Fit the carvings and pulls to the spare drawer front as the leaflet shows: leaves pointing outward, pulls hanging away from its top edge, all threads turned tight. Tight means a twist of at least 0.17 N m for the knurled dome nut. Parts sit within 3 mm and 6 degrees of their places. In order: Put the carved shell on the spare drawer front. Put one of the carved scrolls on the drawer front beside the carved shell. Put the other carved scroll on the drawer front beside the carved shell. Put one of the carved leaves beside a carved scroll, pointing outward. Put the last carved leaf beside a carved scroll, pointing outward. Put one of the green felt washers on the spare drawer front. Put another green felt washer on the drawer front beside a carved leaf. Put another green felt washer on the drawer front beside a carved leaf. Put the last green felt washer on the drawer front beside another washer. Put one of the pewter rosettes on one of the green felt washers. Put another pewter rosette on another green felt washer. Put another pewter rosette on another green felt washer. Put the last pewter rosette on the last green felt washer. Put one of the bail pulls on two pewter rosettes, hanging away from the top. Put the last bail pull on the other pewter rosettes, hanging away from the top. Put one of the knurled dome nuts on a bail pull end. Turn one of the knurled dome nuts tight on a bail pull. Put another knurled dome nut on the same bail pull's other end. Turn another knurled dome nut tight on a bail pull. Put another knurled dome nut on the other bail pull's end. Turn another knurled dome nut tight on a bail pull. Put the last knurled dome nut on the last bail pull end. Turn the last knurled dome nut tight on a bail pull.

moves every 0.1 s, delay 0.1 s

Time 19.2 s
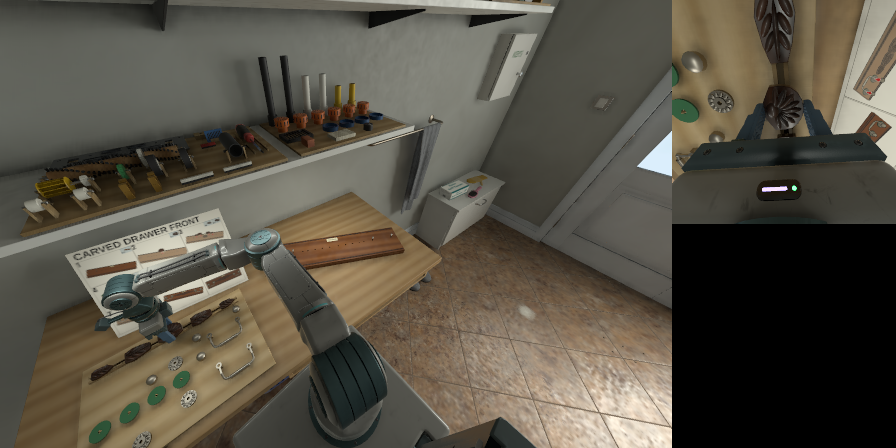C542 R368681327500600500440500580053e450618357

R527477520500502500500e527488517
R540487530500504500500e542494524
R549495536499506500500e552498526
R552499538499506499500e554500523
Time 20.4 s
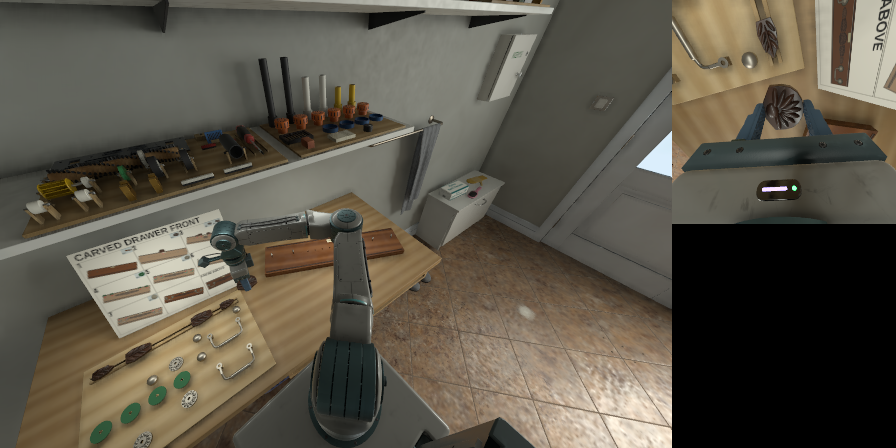C542 R426672369499600500458500591053e517615374

R553499539500506499500e550501491
R553499539500506500500
R552502538500505500500e544500486
R552500539501505500500e538503486
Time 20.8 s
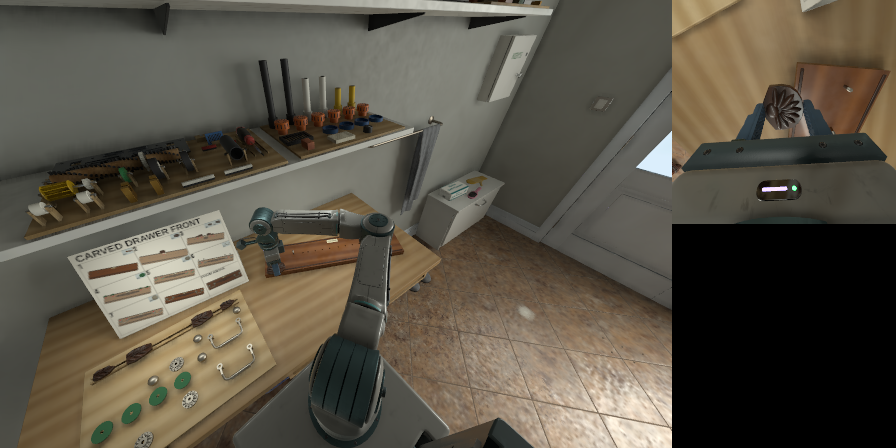C542 R449674386500600499466500594053e537616369

R552498539501506500500e536502485
R552499538500506500500e530499486
R549502536500505499500e525498487
R544501533500505499500e520501489
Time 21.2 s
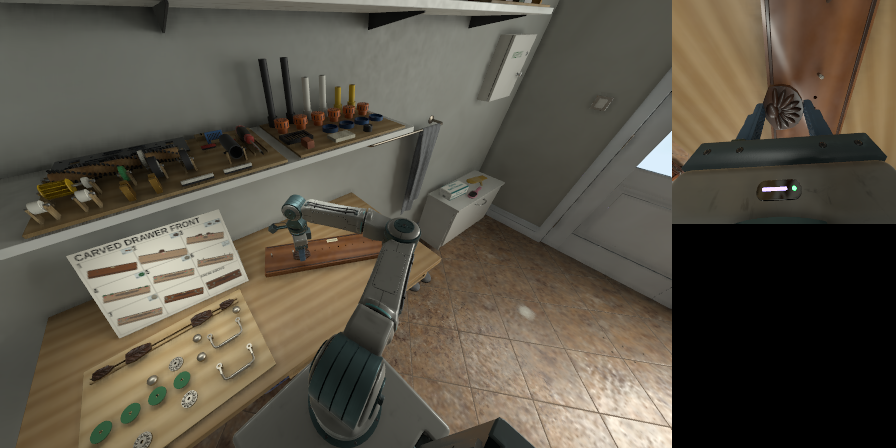C542 R471672402499600499474500596053e551615363

R538499529500504500500e517500490
R534501525501503500500e512501493
R527506520501502499500
R520507515
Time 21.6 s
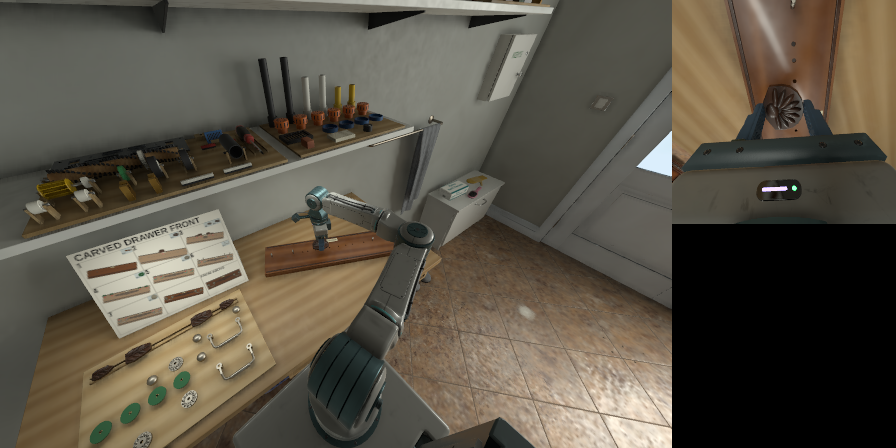C542 R487673414500600500479500598053e556616360

R513508510500501500500
R507508505
R503505502
hold
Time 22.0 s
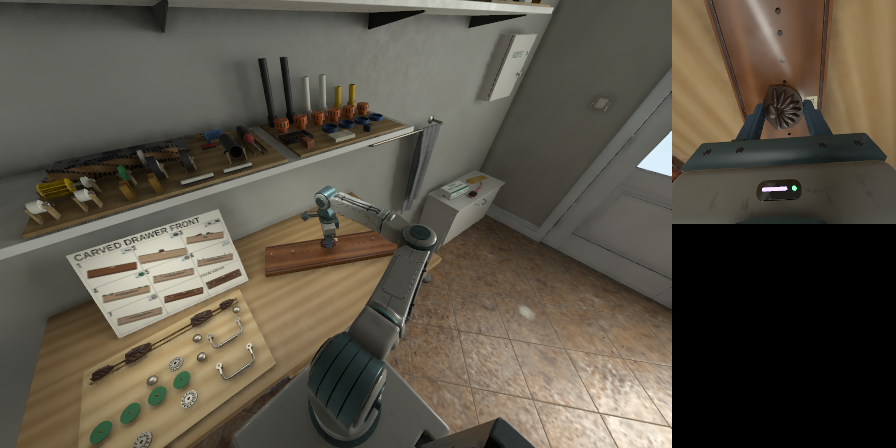C542 R492676418500600500480500598053e557617359

R500500500
hold
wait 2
R499500499
hold
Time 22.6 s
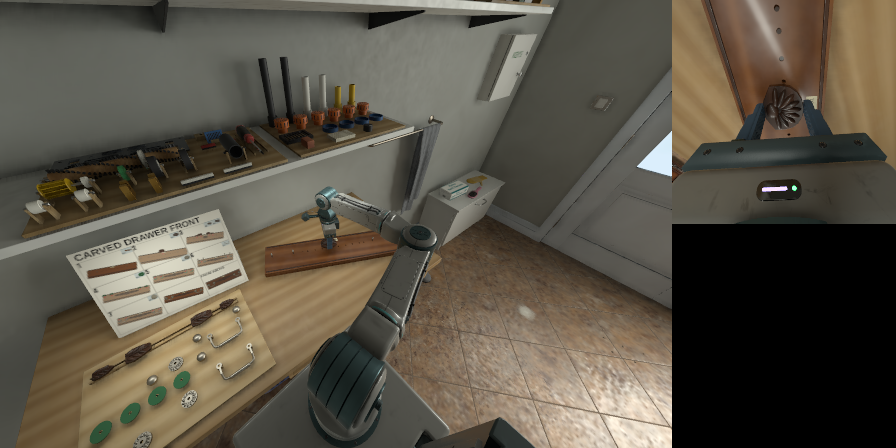C542 R492677418500600500480500598053e557617359

hold
hold
R508502502
R515505505e506505496
R516507505e506507496
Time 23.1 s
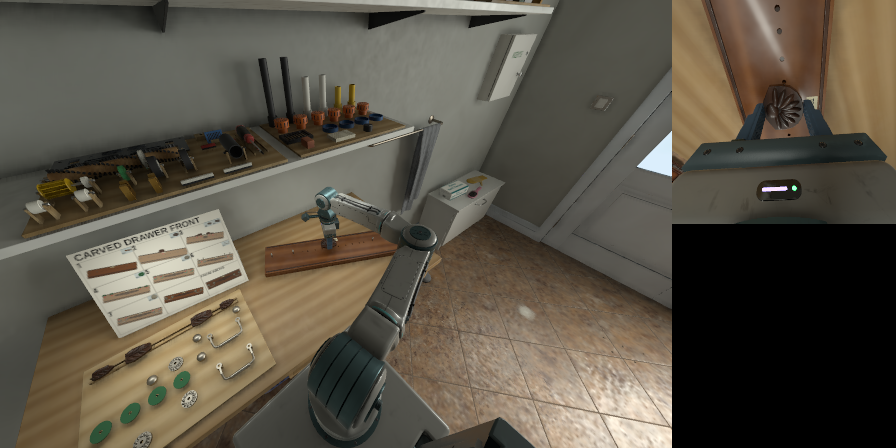C542 R495677418500600500480500598053e559617358

R511508504
R506508502
R502508500
R500506500
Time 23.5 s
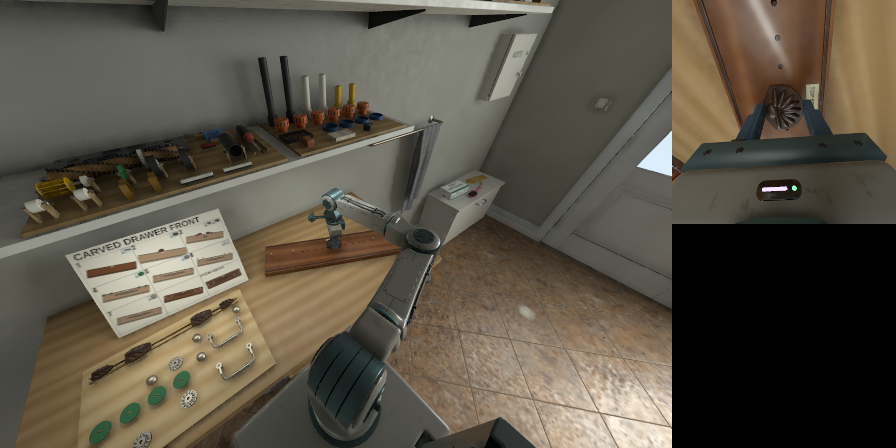C542 R498680420500600500480500598053e560618357

R500506500
R500506500
R500506500
R500504500
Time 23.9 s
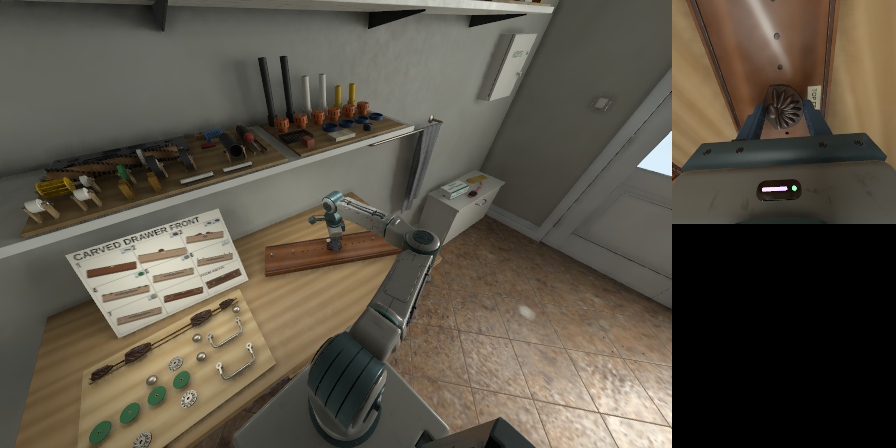C542 R498683419500600500480500598053e560620357

hold
hold
R500501500500500500510
hold
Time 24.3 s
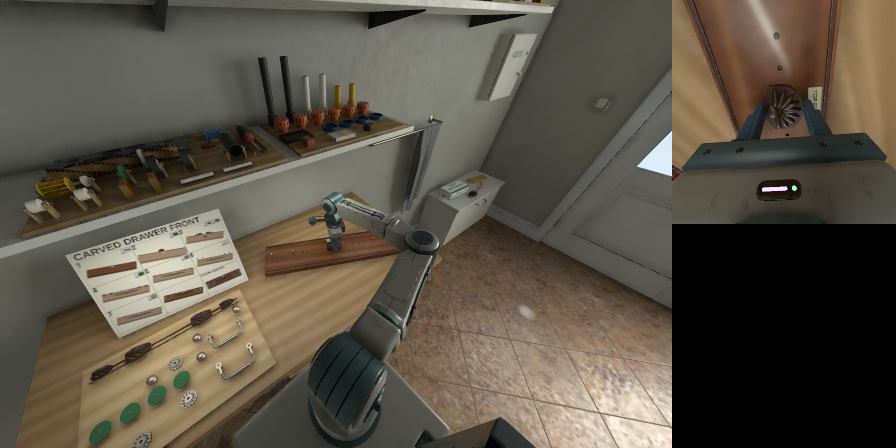C542 R499683420500600500480500598056e559620357

hold
hold
R500495500
R500487500e501497499
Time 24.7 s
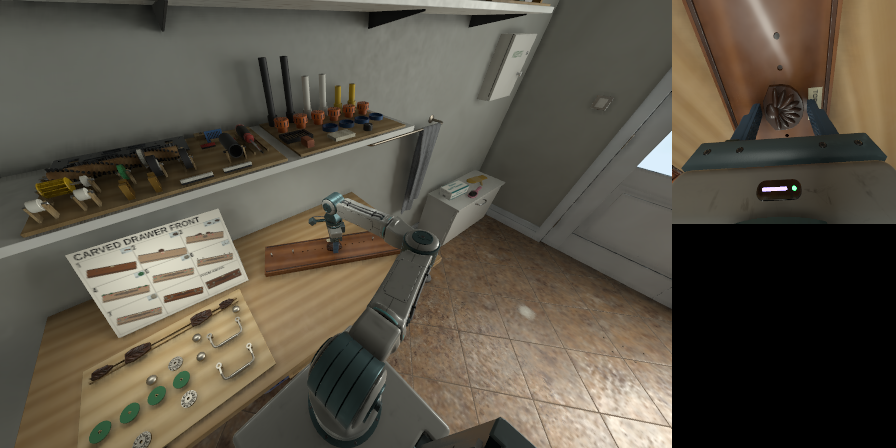C542 R499684420500600500480500598063e559620357

R496478497501500500491
R490472493
R479475485500499500500e496487504
R466484475499498500500
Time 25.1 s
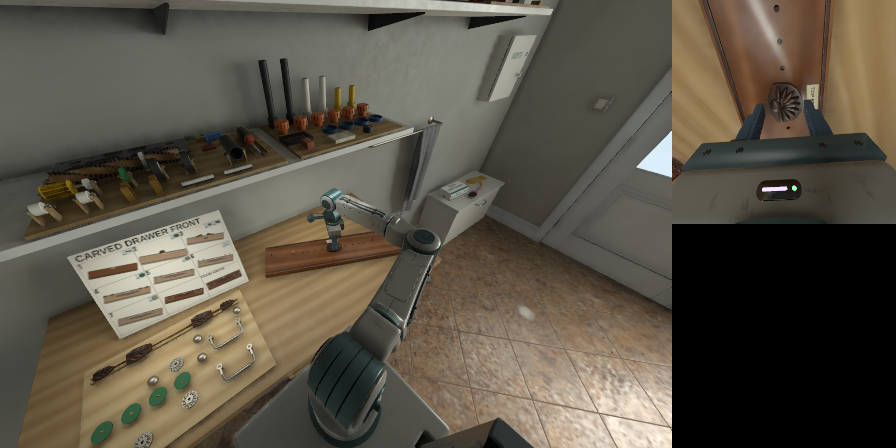C542 R496675418500600501480499598054e559616358

R455494468499497500500e486496509
R449498464500496500500e481501512
R446500462500496500500e476502514
R447499462500496500500e472498515
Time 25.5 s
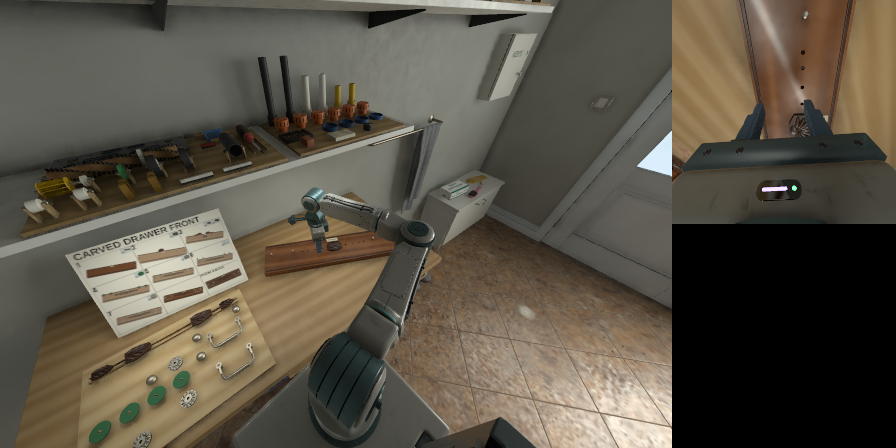C542 R476672404500600500475500597054e551614363

R448501462499496500500e470499515
R448499462499496500500e464499516
R447500462500496500500e460501516
R447501462500496500500e456501515
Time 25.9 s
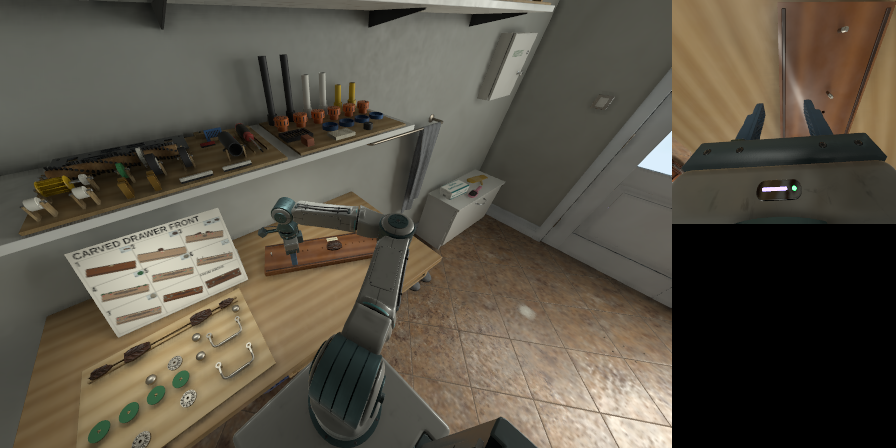C542 R456670390500600500470500596054e541612368

R447500462500496501500e454500512
R448500463500496501500e451500511
R448500462500496500500e448501508
R447499462500496500500e444498505
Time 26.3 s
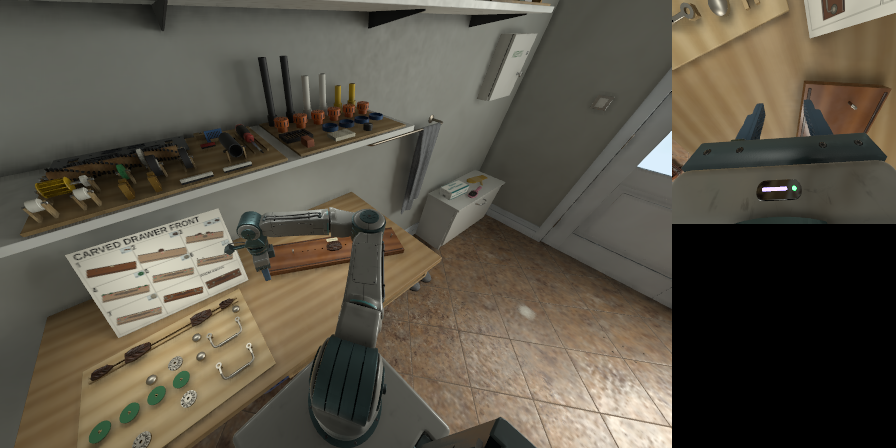C542 R431672372500600501464500593054e515614374

R447501462499496500500e445502502
R447498463500496501500e442500498
R450501463500496501500e446501495
R453501465500496500500e449501492
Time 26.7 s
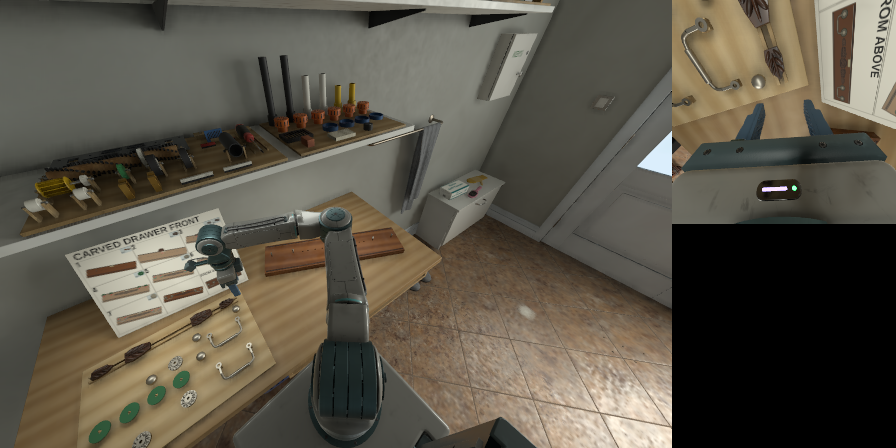C542 R408671356500600500459500591054e490613374

R458500470500497500500e454500490
R463501474500497501500e460499489
R470505478e469502490
R477508483500499500500e473505492
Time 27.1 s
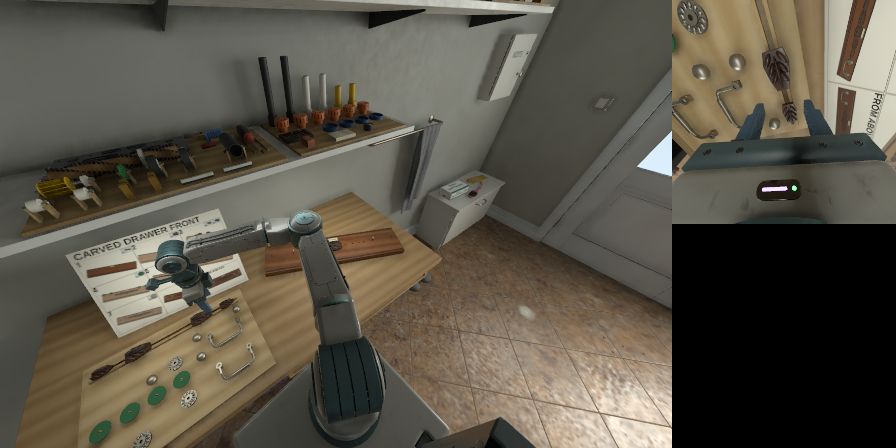C542 R391672343500600500454500589054e472613369

R484510489500499500500e481508493
R491510494e490507496
R497509498e497505499
hold
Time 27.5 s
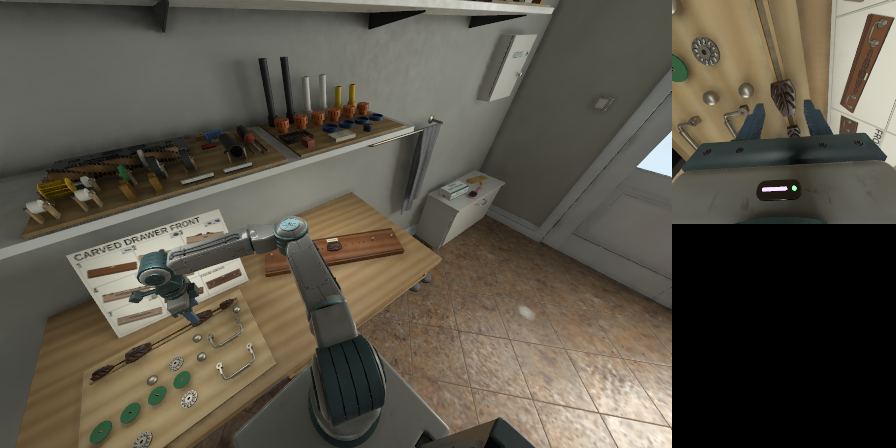C542 R385676339500600500454500589054e467616367

R500500500
hold
hold
R501510500
R501519499
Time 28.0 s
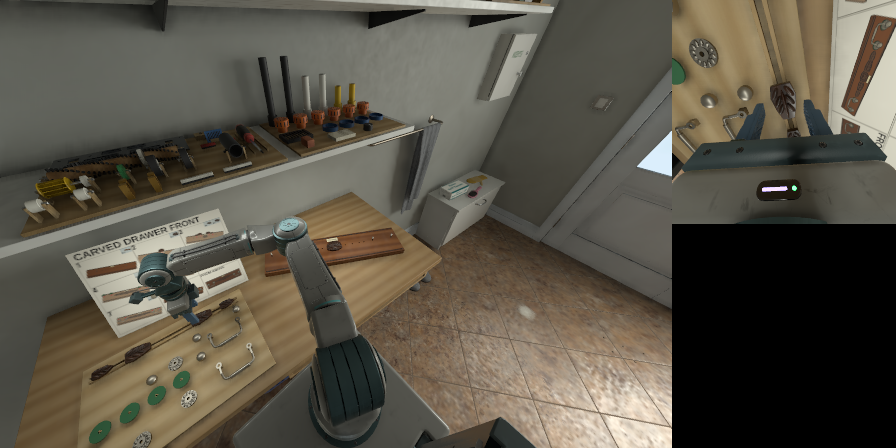C542 R385677339500600500454500589054e467616367

R500519499
R500514500
R500509500
R501506500e501508500
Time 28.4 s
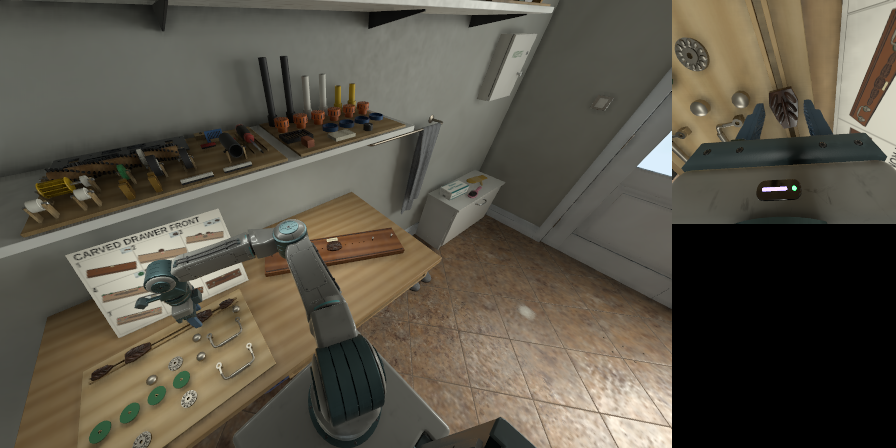C542 R385684339500600500454500589054e467619367

R500503500e501507500
R500501500500500500474e500502500
hold
hold
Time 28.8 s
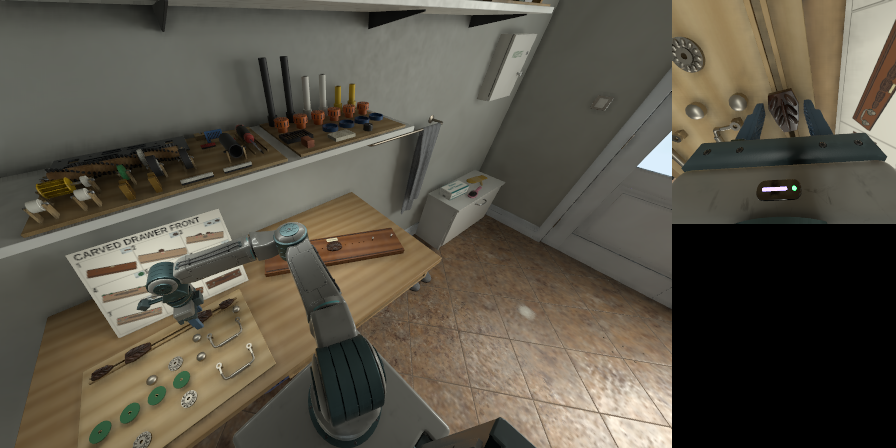C542 R385685339500600500454500589041e467621367

hold
R500498500
R500491500
R501483501500501500500
